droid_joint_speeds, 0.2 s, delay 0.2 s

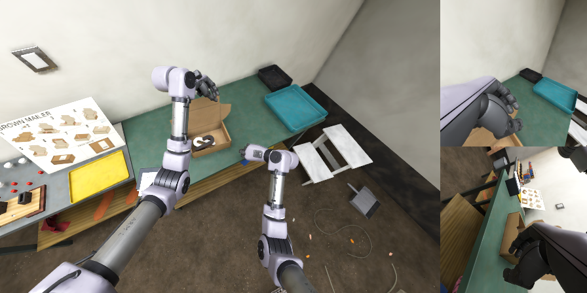R joints 18 -7 95 39 -82 -104, 576 -90 107, 60 15 -78, -14 99 8, 30, tips 15 25 124, 22 69 125, 5 69 125, -11 40 66, -27 38 60. L joints 50 -8 83 19 -90 31, 694 96 356, 1 -63 -78, -100 -8 6, 18, tips 15 -30 124, 22 -63 126, 5 -63 125, -11 -40 66, -27 -38 60. Torso joints 508. Base. Head 8 62. Camera 223 9 803, 46 7 -88, 14 -99 0

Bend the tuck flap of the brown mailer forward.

[-0.01, -0.01, 0.00, -0.01, 0.00, 0.00, 0.69, 0.000, 0.000, 0.000, 0.000, 0.000, 0.000, 0.000, 0.000, 0.000, 0.000, 0.000, 0.000, 0.000, 0.000, 0.000, 0.00, 0.01, 0.01, 0.01, -0.01, 0.00, 0.82, 0.000, 0.000, 0.000, 0.000, 0.000, 0.000, 0.000, 0.000, 0.000, 0.000, 0.000, 0.000, 0.000, 0.000, 0.000, 0.000, 0.090, -0.152, 0.42, 0.00, 0.00]
